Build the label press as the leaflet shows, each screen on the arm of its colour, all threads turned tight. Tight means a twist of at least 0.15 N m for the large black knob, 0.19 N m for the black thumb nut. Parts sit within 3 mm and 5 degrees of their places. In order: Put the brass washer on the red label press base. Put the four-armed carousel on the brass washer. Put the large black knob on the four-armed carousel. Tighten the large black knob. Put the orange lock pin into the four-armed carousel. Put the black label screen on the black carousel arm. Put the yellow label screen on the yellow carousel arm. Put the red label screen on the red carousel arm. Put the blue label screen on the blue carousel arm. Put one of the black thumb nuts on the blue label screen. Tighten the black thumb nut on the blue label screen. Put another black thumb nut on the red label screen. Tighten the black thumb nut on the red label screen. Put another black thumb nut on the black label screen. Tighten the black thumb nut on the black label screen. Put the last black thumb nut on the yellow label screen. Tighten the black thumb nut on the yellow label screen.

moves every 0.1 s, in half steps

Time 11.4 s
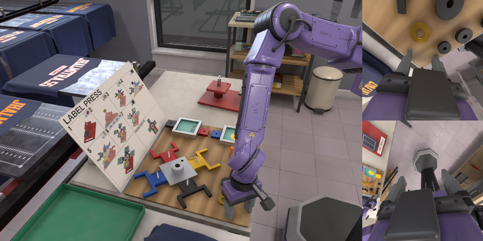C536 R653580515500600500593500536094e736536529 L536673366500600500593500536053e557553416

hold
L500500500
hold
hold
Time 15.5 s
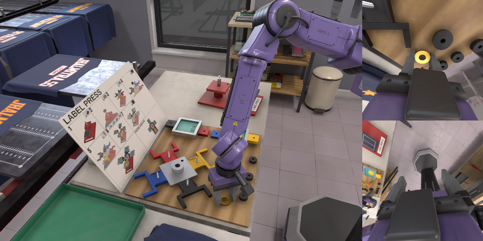C536 R653580515500600500593500536094e736536529 L527672378500600500596500527039e557552421

L500468503
L502440513500502500500
L504422532500506500500e525446548
L508422573500510500500e534438568
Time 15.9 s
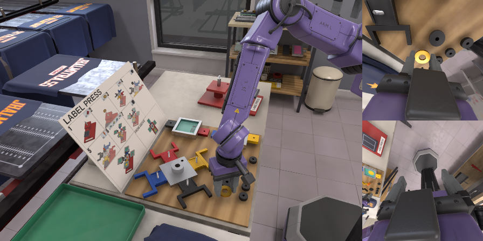C536 R653580515500600500593500536094e736536529 L527663381500600500597500526039e560546425

L510436611500514500500e540438585
L511454644501518498500e548444591
L512466655501520498500e552454592
L512472661501520498500e555462592
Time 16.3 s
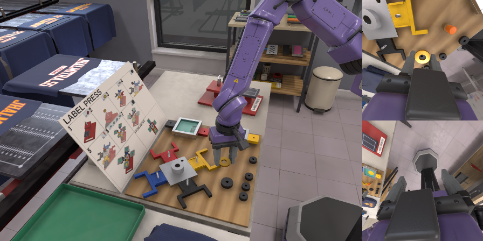C536 R653580515500600500593500536094e736536529 L529654404500600499599500516039e567536440

L514474662501522498500e558468589
L515476663501522498500e562474588
L515476663501524498500e566480583
L514476662501524498500e568486577
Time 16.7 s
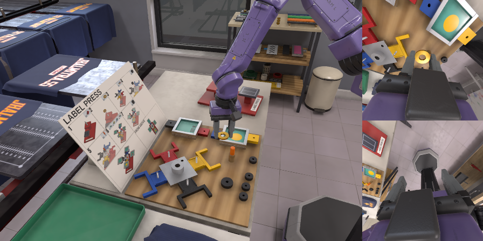C536 R653580515500600500593500536094e736536529 L531650432500600499600500503039e578531456

L514474662500526500500e569490573
L514474662502526501500e569496567
L514474662503526500500e566500562
L512474664503526500500e560508556
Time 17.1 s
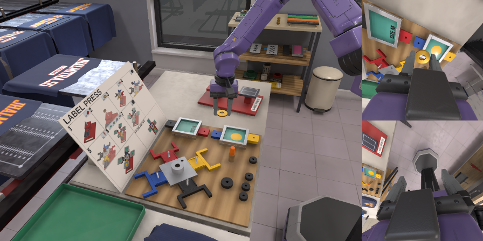C536 R653580515500600500593500536094e736536529 L533645459500600500599500487039e590530468

L512474664501524498500e554512551
L512474664501524498500e549516547
L514474662501524498500e543520542
L512474661501524498500e536524538
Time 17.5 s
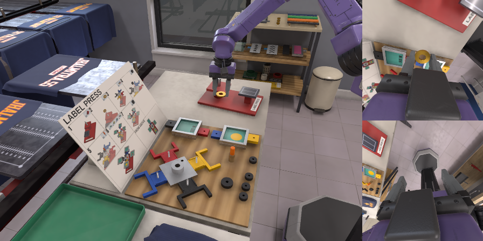C536 R653580515500600500593500536094e736536529 L535641487500600499596500473039e599533477

L512474661502522501500e527530536
L512474661502520501500e518534534
L513476659502518501500e509538532
L513484648501516498500e498544530
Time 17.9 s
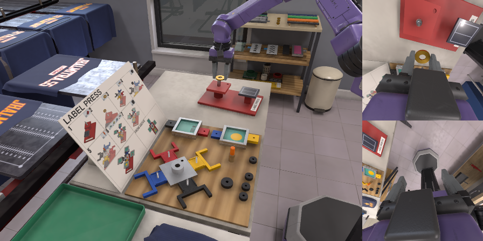C536 R654580515500600500593500536094e736536529 L537637511500600499593500463039e603538484

L511494628501514498500e489548528
L505514589
L501530551
L499532520
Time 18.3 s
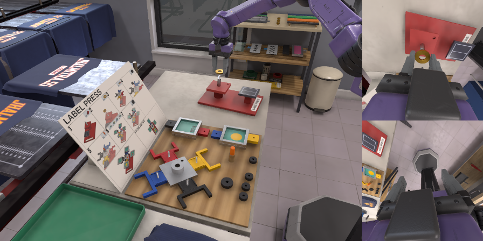C536 R653580515500600500593500536094e736536529 L539638529500600499590499457039e601546488

L499522504
L500512500502502501500
hold
hold
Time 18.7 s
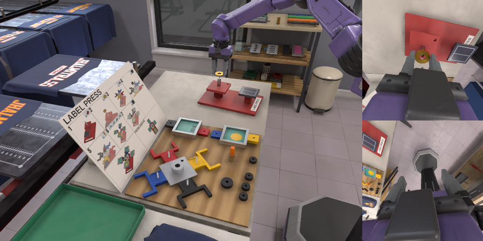C536 R653580515500600500593500536094e736536529 L538642530500600500590500457039e600548488

hold
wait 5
L500500500
L500502497
L500506497
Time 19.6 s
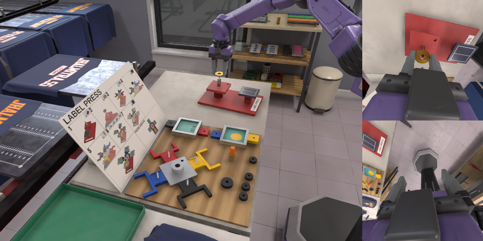C536 R653580515500600500593500536094e736536529 L538642530500600500590500457039e601548488

L501508496
L501512498
L501512498
L500514500
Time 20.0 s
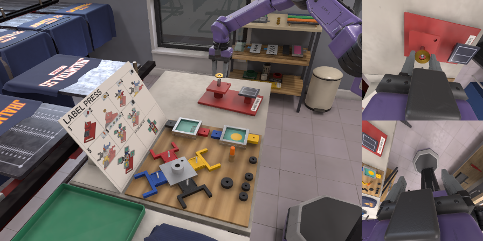C536 R653580515500600500593500536094e736536529 L538644529500600500590500457039e600549489

L500512500
L500512500
L500512500
L500512500
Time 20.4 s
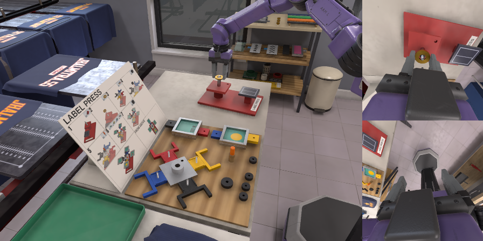C536 R653580515500600500593500536094e736536529 L538646529500600500590500457039e600550489

L500514500
L500514500
L498514499
L500512500
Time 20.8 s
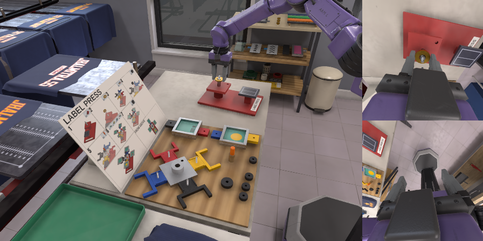C536 R653580515500600500593500536094e736536529 L538649529500600500590500457039e599551489

L501512498
L500512500
L500514500
L500512500
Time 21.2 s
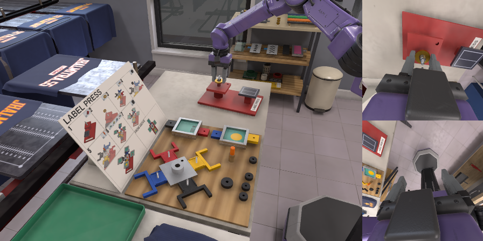C536 R653580515500600500593500536094e736536529 L538651529500600500590500457039e599553490

L500512500
L501512498
L501514498
L500514500
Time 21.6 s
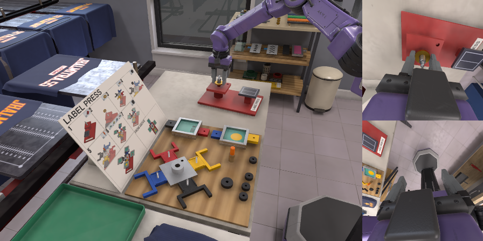C536 R653580515500600500593500536094e736536529 L538653529500600500590500457039e598554490

L500514500
L500512500
L500512500
L500512500e503512505
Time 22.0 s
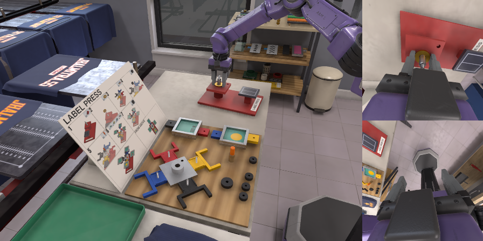C536 R653580515500600500593500536094e736536529 L538655529500600500590500457039e598555490

L500512500
L500510500
L500500500
hold
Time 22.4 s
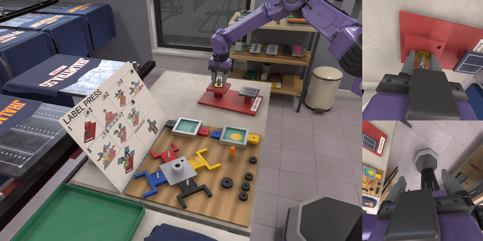C536 R654580515500600500593500536094e736536529 L538656529500600500590500457039e598557491

hold
hold
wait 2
L500500500500500500511
hold
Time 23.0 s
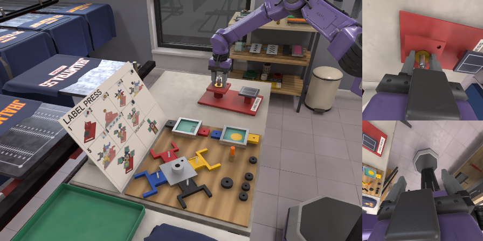C536 R654580515500600500593500536094e736536529 L538656529500600500590500457050e598556491

hold
L500490500
L500476500
L500448500
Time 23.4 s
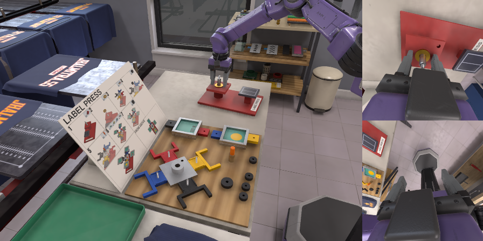C536 R653580515500600500593500536094e736536529 L538654529500600500590500457050e598556491

L500422500
L493408481500498500500
L482412450500498500508
L466440410e499442467
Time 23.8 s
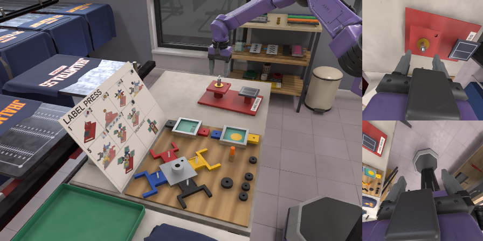C536 R654580515500600500593500536094e736536529 L537640525500600500590500457058e600546487

L452476377500498500500e483454464
L444506357498496499500e468468464
L441520351498494499500e457476461
L442524350e449484458
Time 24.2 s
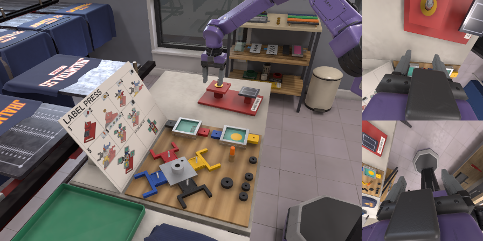C536 R653580515500600500593500536094e736536529 L527640501500600500591500459058e596539481

L442522350500494500500e446488456
L443522348
L442520350499494502500
L442522350499494502500
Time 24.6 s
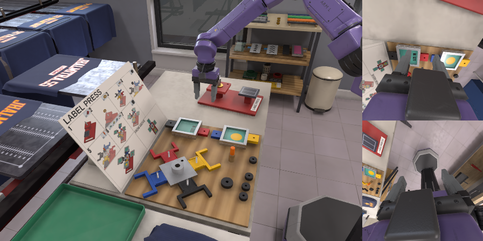C536 R654580515500600500593500536094e736536529 L517644475500600500592500462058e585538472

L442522350499494502500e435510441
L442524350e433516437
L442522350500496500500e433522434
L442522350499494502500
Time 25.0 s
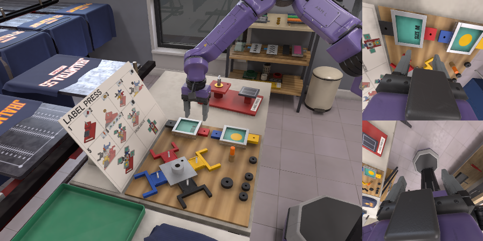C536 R653580515500600500593500536094e736536529 L507648449501600501593500464058e574540461

L440522348
L440522348499494502500
L442522350
L445526358500496500500e450552417
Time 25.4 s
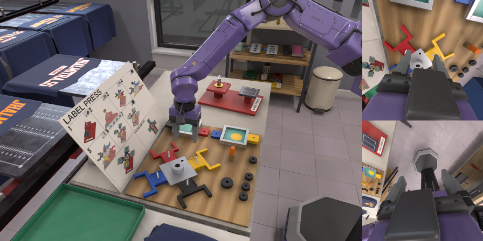C536 R653580515500600500593500536094e736536529 L499651427500600500594500467058e563546447

L451530373
L463538405499498502500
L477542444
L488538477
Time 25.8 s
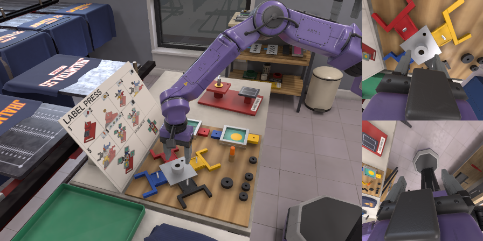C536 R653580515500600500593500536094e736536529 L492659408501600500595499468058e556555435

L495528493
L497514500
L500508500
hold
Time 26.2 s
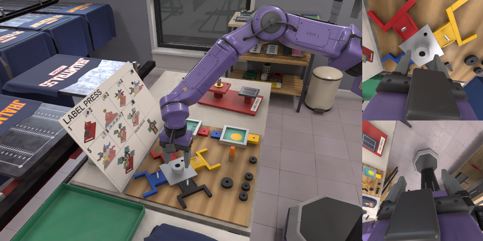C536 R653580515500600500593500536094e736535529 L491661407500600500595500468058e555558434

hold
L502500501
hold
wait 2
L500502500
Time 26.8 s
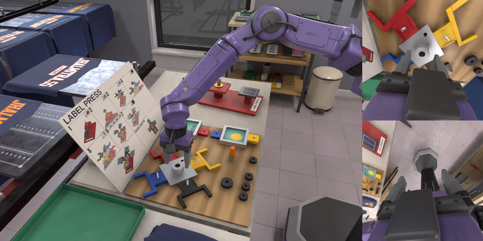C536 R653580515500600500593500536094e736535529 L491662407500600500595500468058e555558434

L499512502
L499524502
L500532503
L500534500
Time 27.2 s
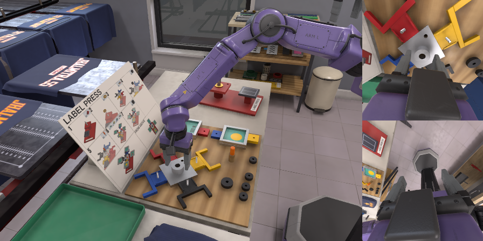C536 R653580515500600500593500536094e736535529 L491665408500600500595500468058e554560433

L499526502
L500518500
hold
L502504501
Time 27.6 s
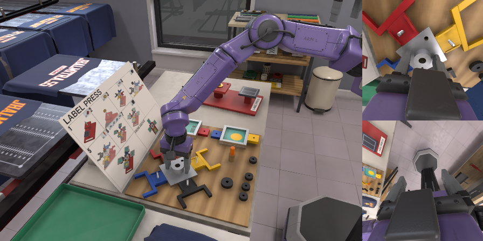C536 R653580515500600500593500536094e736535529 L491668408500600500595500468058e554563432

hold
hold
hold
L500500500500500500460
L500500500500500500460
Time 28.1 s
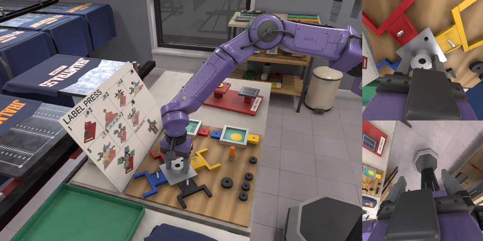C536 R653580515500600500593500536094e736535529 L491669408500600500595500468040e554563432

L500500500500500500460
L500500500500500500490
L500498500500500500490
L500486500500500500490
L500470500
L502440501
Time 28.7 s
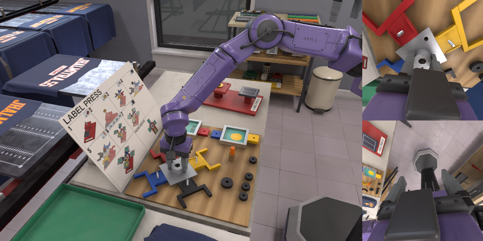C536 R653580515500600500593500536094e736536529 L491668408500600500595500468040e554562432

L505412510500504500500e520444523
L516386530499510502500e529426540
L524382555500516500500e539420552
L535400585500520500500
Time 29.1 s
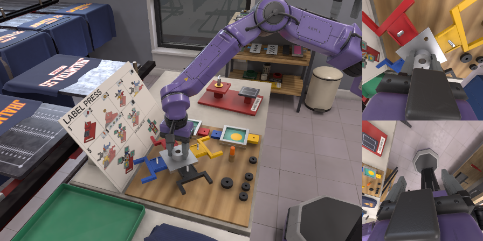C536 R653580515500600500593500536094e736536529 L493653412500600500593500464040e558551438

L542428607500522500500
L549452621500524500500
L551466628500526500500
L552472629500528500500
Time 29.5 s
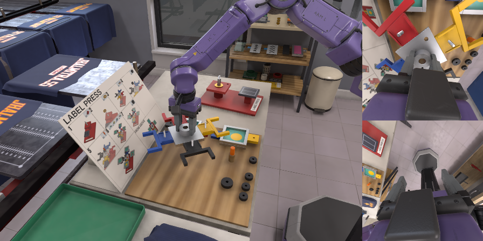C536 R653580515500600500593500536094e736536529 L500643431500600500588500452040e567540449

L554476631500528500500e555468565
L554476631500530500500e554474563
L555476629500530500500e555478558
L554476631502530501500e555480553
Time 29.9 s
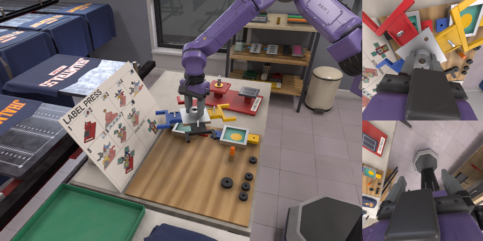C536 R653580515500600500593500536094e736536529 L508641453500600499578499437040e576536460

L555476629502530501500
L554474628500530500500
L554476628500532500500
L554476628500530500500
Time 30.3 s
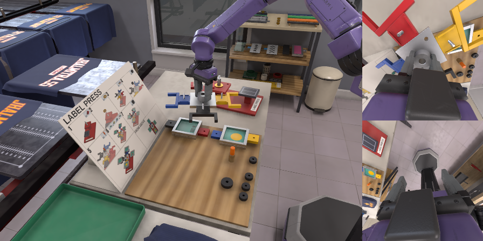C536 R653580515500600500593500536094e736536529 L517637475500600499566500424040e585533468

L552476629501530498500e547502540
L554476628501528498500
L552474629503528500500
L554476628502526501500
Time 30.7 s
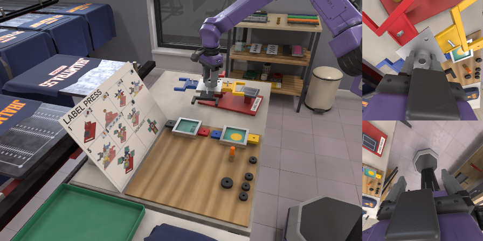C536 R653580515500600500593500536094e736536529 L525635494501600500553499415040e593534475

L552476627502524501500
L552476627500522500500e530524536
L550480622500522500500e526530538
L543506603500518500500
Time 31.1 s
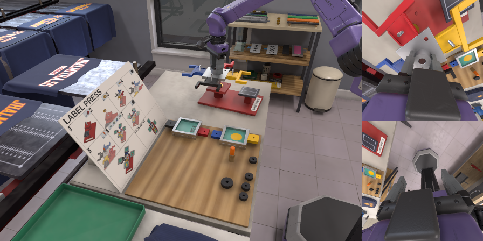C536 R653580515500600500593500536094e736536529 L534632519500600499539499408040e598538481

L534532577502512501500
L520548544
L508542518
L500528500
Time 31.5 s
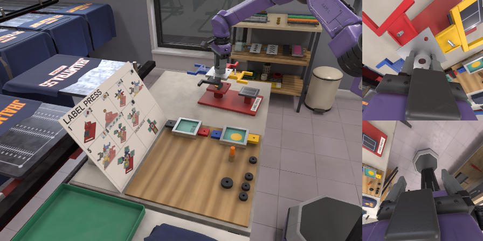C536 R653580516500600500593500536094e736536529 L539639530500600499534500406040e598544486

L500514494
L501504496
hold
hold
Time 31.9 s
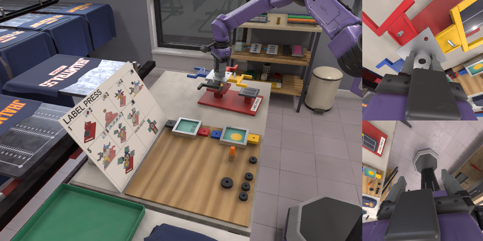C536 R653580515500600500593500536094e736536529 L538642529500600500534500406040e598546486

hold
hold
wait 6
L504490498
hold
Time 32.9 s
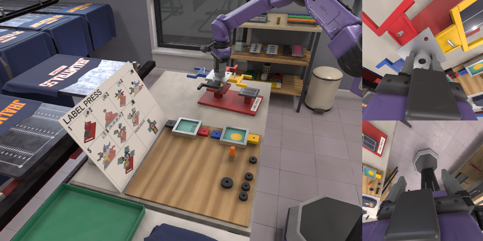C536 R653580516500600500593500536094e736536529 L538642529500600500534500406040e598546486

hold
L503492497
hold
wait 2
L504494498500502500500
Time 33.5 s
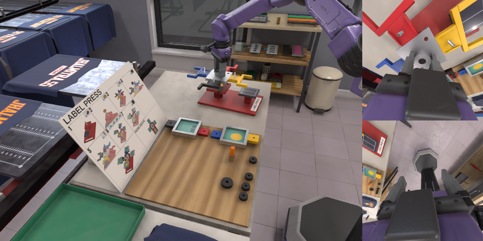C536 R653580516500600500593500536094e736536529 L538642529500600500534500406040e598545486

L504496498
L504500498
L503502497500502500500
L501504498
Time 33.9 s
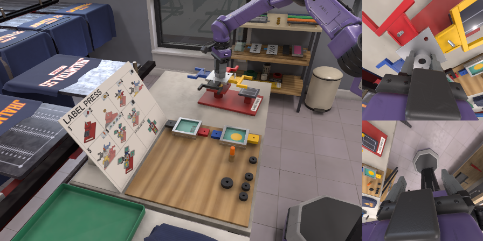C536 R653580516500600500593500536094e736536529 L539643529500600500533500406040e598546486

L501506498
L503506500
L503506500
L503504500
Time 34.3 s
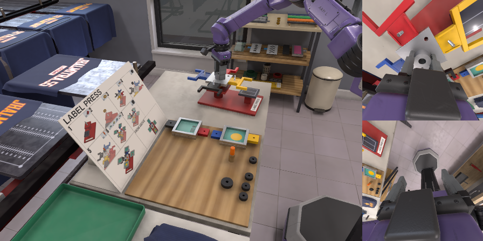C536 R653580516500600500593500536094e736536529 L539645529500600500533500405040e597547486

L501504498
L501506498
L501506498
L501506498
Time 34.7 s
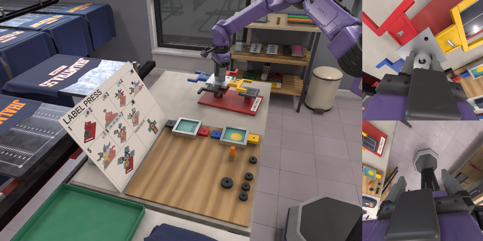C536 R653580516500600500593500536094e736536529 L539648529500600500533500405040e597548487

L501504498
L501504498
L501504498
L503506497
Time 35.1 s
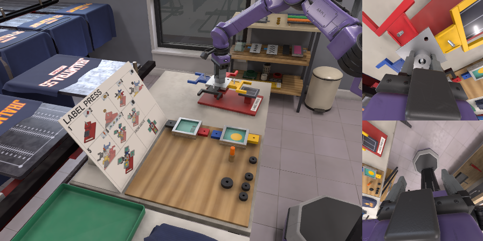C536 R653580516500600500593500536094e736536529 L539650529500600500533500405040e596549487

L503506497
L504506498
L501504498
L501502498
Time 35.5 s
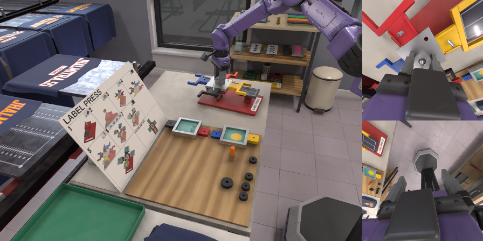C536 R653580516500600500593500536094e736536529 L539652529500600500532500405040e596550487

hold
L501498498
hold
hold
L500494500
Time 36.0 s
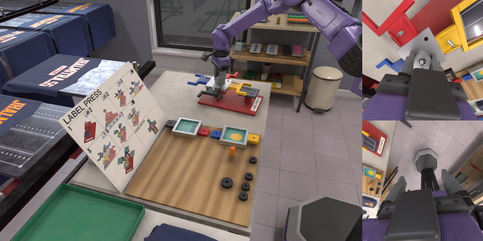C536 R653580515500600500593500536094e736536529 L539652529500600500532500405040e596551488

hold
hold
hold
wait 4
L501494498500500500512
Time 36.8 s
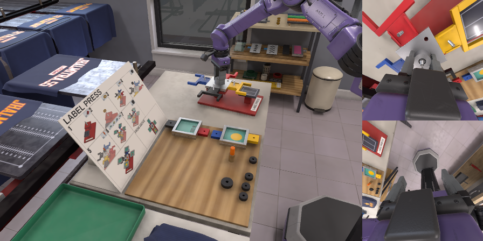C536 R653580515500600500593500536094e736536529 L539652529500600500533500405040e595551487

L501498498
hold
L501498498
L500486500
